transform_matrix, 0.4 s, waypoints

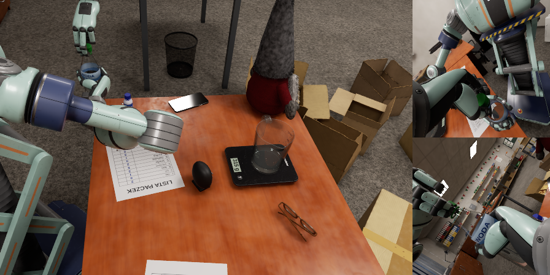R 422 -4 204, 10 98 14, 99 -11 5, 18, tips 14 28 122, 20 67 124, 5 56 123, -12 61 121. L 418 -37 297, 0 -1 -100, 80 60 -1, 29, tips 15 -24 124, 23 -68 125, 7 -69 125, -10 -43 56. Camera -163 -846 866, 62 37 -70, 58 -81 9
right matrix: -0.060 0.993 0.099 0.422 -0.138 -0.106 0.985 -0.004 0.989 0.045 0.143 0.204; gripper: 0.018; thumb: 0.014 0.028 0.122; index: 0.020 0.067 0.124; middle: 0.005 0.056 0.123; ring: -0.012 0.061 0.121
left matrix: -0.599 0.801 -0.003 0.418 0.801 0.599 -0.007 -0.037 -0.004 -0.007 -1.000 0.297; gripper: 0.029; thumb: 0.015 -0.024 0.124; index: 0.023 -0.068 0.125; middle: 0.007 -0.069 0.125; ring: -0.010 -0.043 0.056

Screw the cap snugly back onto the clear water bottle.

right matrix: -0.059 0.993 0.099 0.422 -0.132 -0.106 0.986 -0.004 0.990 0.045 0.137 0.204; gripper: 0.003; thumb: 0.017 0.051 0.115; index: 0.021 0.054 0.121; middle: 0.005 0.053 0.122; ring: -0.012 0.060 0.121
left matrix: -0.599 0.801 -0.007 0.417 0.801 0.599 -0.004 -0.037 0.001 -0.008 -1.000 0.297; gripper: 0.050; thumb: 0.015 -0.013 0.124; index: 0.024 -0.079 0.125; middle: 0.006 -0.079 0.125; ring: -0.010 -0.041 0.063
